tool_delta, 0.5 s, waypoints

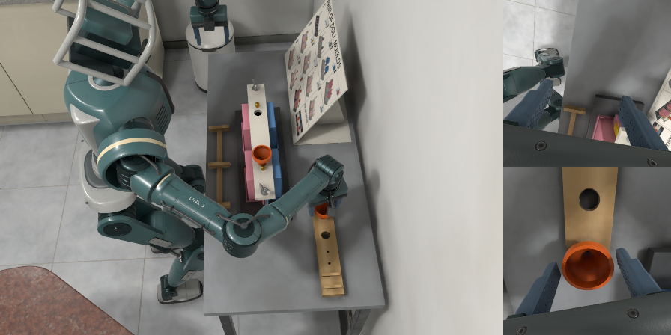R 144 1316 712, 0 100 0, -96 0 -29, 68. L -183 1136 1238, 0 100 0, 100 0 1, 80. Base. Camera 1378, -4 84 55, 100 5 0

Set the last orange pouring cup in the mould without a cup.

R500500500500500500477 L500500500
